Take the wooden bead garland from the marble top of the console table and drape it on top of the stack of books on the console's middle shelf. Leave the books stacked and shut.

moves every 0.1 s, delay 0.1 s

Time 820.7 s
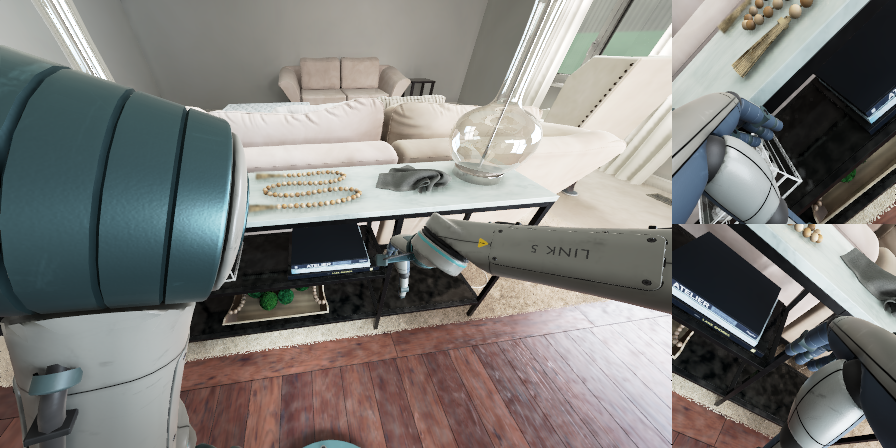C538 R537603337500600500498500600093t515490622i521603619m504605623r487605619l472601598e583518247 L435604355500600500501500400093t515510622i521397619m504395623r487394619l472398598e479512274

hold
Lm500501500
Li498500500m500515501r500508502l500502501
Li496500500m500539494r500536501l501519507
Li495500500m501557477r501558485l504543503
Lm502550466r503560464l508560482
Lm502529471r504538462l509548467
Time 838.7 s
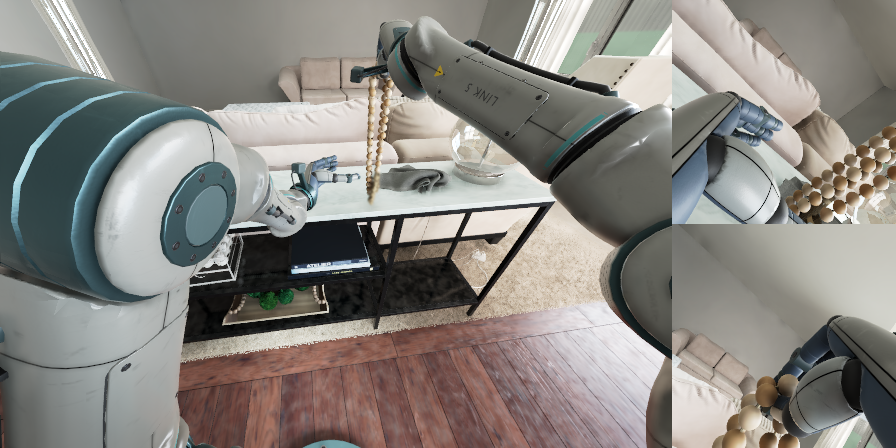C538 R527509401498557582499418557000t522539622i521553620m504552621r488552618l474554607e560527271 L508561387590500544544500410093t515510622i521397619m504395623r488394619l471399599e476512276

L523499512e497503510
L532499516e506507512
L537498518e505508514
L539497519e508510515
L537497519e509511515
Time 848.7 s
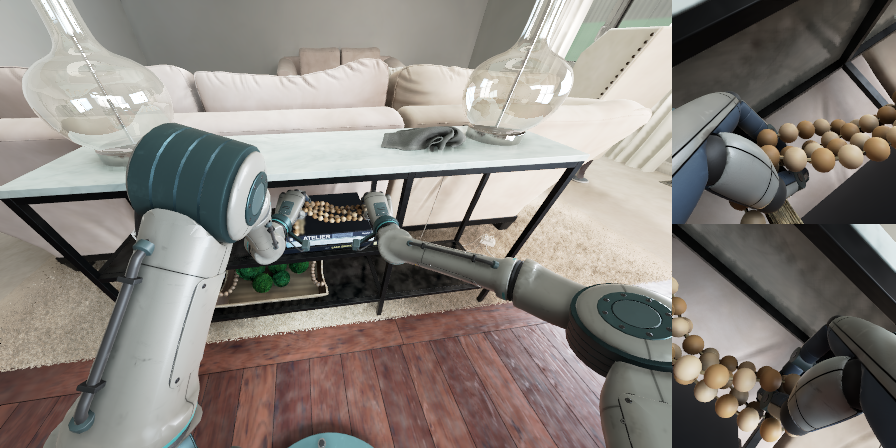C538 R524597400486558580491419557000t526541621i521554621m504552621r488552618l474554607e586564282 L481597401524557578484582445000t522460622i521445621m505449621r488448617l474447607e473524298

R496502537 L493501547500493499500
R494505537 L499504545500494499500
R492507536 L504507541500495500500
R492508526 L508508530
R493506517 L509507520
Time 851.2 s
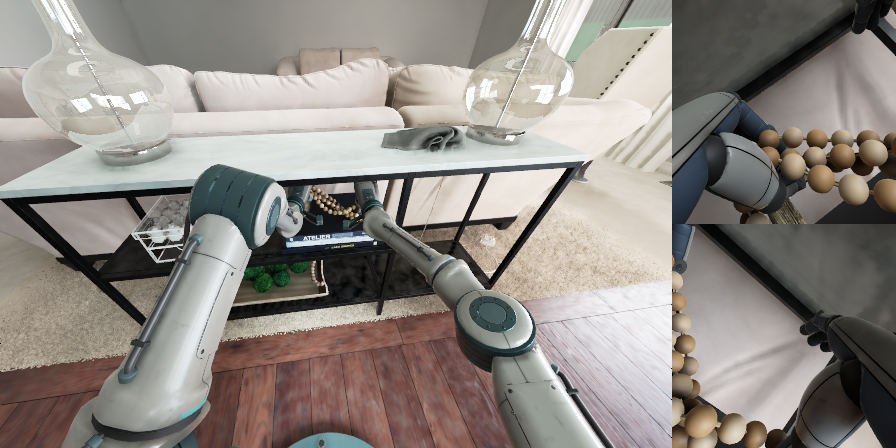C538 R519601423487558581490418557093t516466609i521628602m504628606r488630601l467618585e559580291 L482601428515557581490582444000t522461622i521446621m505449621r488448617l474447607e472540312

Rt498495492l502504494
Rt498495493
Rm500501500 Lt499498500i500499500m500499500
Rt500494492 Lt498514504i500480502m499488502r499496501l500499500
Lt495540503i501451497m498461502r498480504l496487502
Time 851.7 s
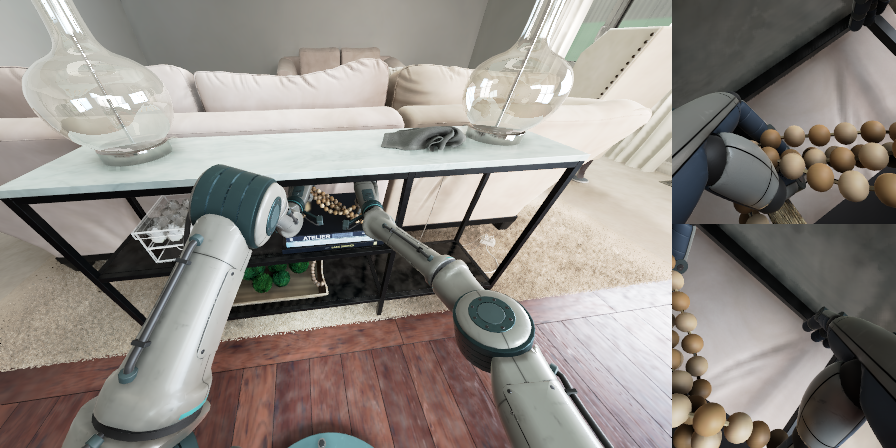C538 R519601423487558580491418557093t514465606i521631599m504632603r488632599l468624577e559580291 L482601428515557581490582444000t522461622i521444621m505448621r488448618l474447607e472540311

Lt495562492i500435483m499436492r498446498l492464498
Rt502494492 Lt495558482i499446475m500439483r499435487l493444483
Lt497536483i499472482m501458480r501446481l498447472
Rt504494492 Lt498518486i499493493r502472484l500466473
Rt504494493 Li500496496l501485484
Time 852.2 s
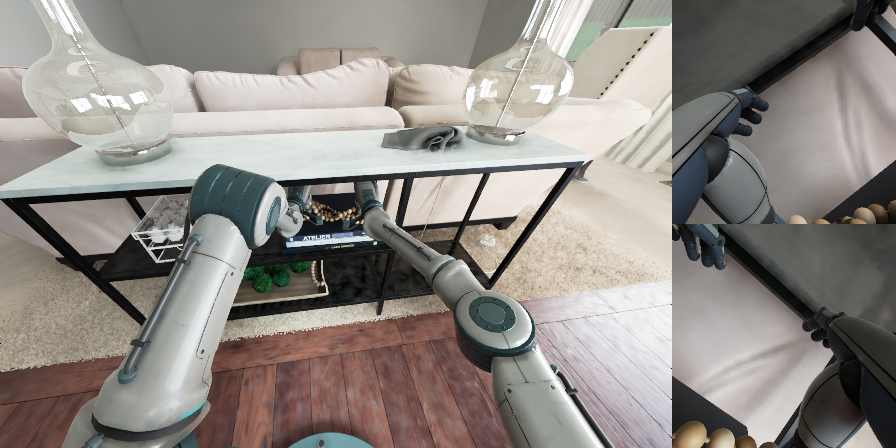C538 R520601423487558580490418557093t512463605i521631599m504632603r488632599l468624577e559580291 L482601428515557581490582444093t515531612i521372602m504372607r487376607l467385588e472540311

Rt505494493 Li500497497r501494495l501495493
Rt504494493 Lm500499499r500496497l501498497
R500500500t503496494i500499501m500498501r500499501l500499502 Lt500499500i500501501m500501501r500499500l501501501
R500494499t501501501i500498501m500499501r500494506l501496506 L500494500t500498502i500503502m500501501r500506506l502504506
R500485499t500510507i500495504m500497502 L500485499t500492506i500506504m500503502r500507506
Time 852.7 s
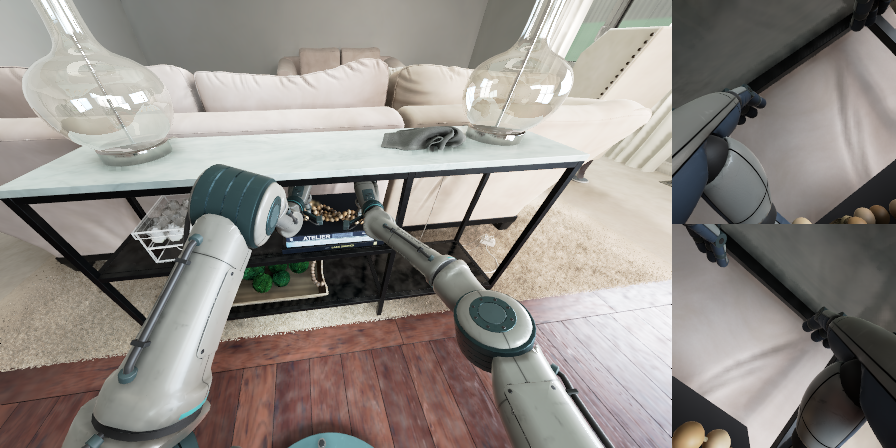C538 R520601422487558580490419557093t515463605i521630599m504632603r488632600l468623578e559580291 L482601428515557580490582444093t515536606i521370600m504369604r488369601l468377578e472540311

R502480493t500504503i500498501m500499500l501497504 L501480492t500497503i500502502m500501501l501503504
R503484484t500512508i500494505m500495503r500497502l501498502 L503484483t500491506i500505503m500503502r500503502l501502503
R505492474t500503502i500499501m500499501 L505491473t500498501i500500501m500501501
R505499468t500509506i500496503m500497502r500498501l501499501e539481488 L505498464t500503498m500502502r500497497l499498497
R505504468t500494496i500501500m500500502r500503498l499502497 L506503459t500505496i500498499
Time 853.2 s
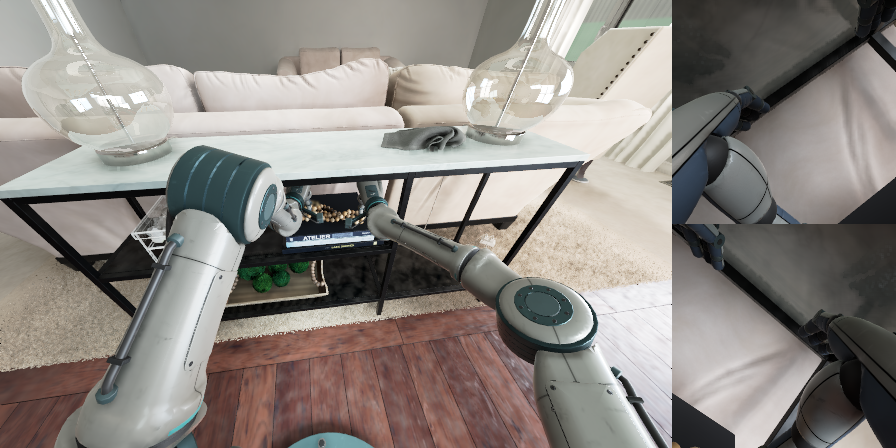C538 R521594414487558581490418557093t515473612i521625603m504628606r488625606l470619584e570570289 L483594419515557581490582444093t515529611i521375604m504372606r488376606l470382584e473532305

R504506473m500500501l499502498 L506506458
R503507478 L506507460
R503508478 L507508459
R504506476t500499499l500500499 L507507459500502500500e499487485
R505504471 L507505459500505500500e493486487
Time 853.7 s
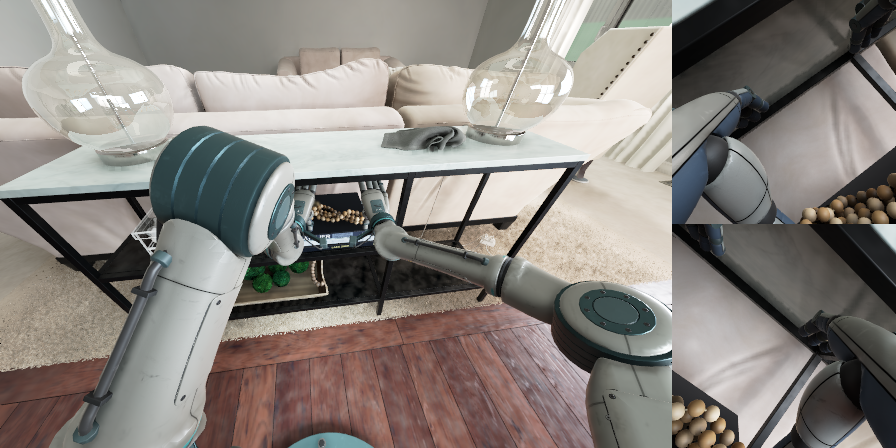C538 R523597400487558581490418557093t515467608i521626603m504628607r488628604l469621581e583565283 L487597396515557581489582444093t515533608i521374603m504373607r488372603l469379581e480524294

R506503467 L506502460499509499500
R509502464e525492483 L507502459499511499500e496490486
R509500461e525493481 L506501459500513500500e486488489
R508499462l500501500e523492481 L506501460500513500500e485489491
R507500467e518493483 L505501465499511499500
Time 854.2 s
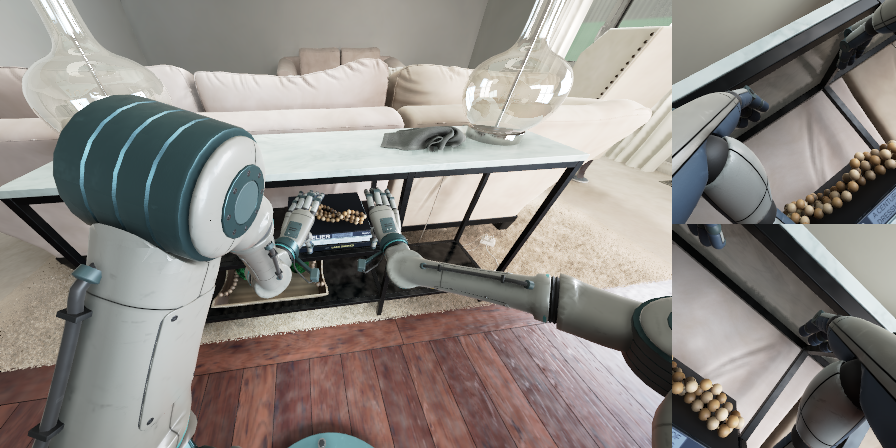C538 R527598381487557581490418556093t515467608i521626603m504628607r488628604l469621580e596561275 L490598374529557577480582447093t515533608i521374603m504373607r488372603l469379581e476518287

R506501474e514495486 L505500473499509499500
R504501485e508498492 L504500484500506500500
R501500494
L500501499
hold
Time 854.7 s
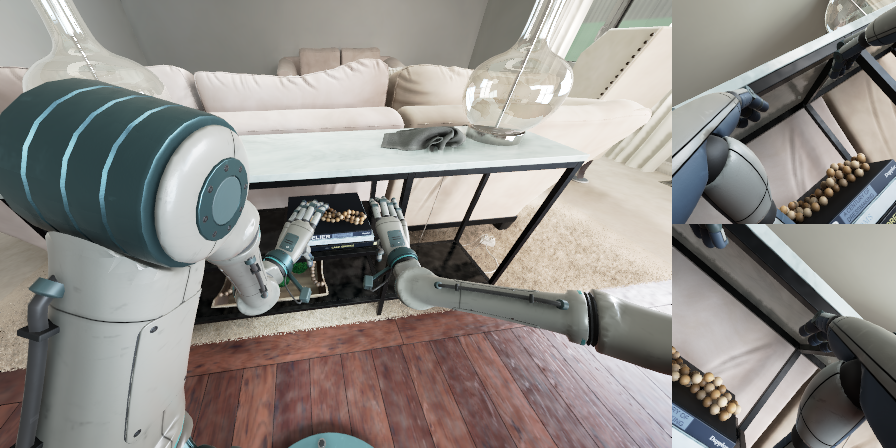C538 R529598371487557581490418557093t515467608i521626603m504628607r488628604l469621580e602558269 L492598364537557573474582449093t515533608i521374603m504373607r488372603l469379581e475515284

hold
hold
hold
hold
hold
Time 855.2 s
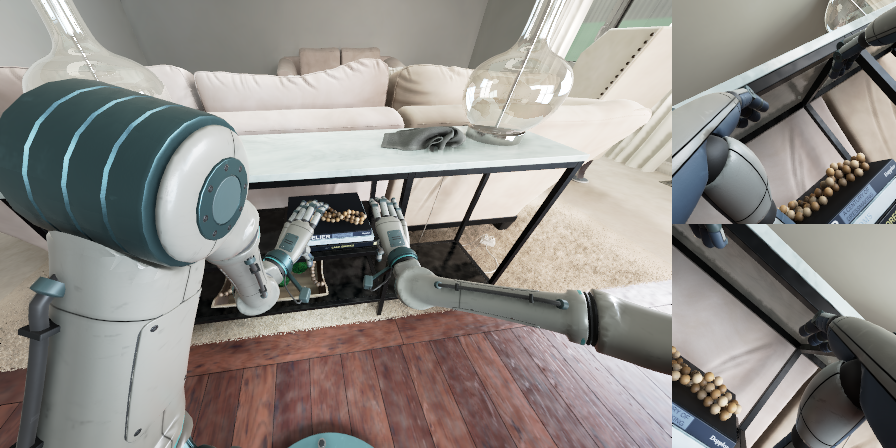C538 R529598371487558581490418557093t515467608i521626603m504628607r488628604l469621580e602558269 L492598364538557573474582449093t515533608i521374603m504373607r488372603l469379581e475515284

hold
hold
hold
hold
hold
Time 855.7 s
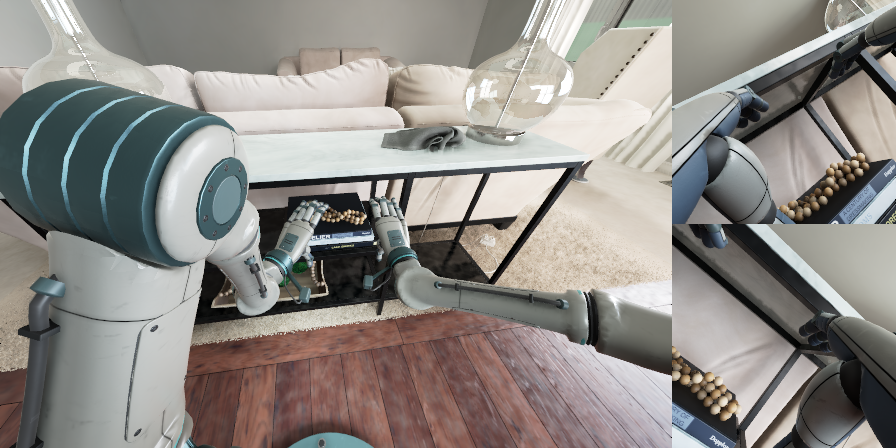C538 R529598371487558581490418557093t515467608i521626603m504628607r488628604l469621580e602558269 L492598364538557573474582449093t515533608i521374603m504373607r488372603l469379581e475515284

done
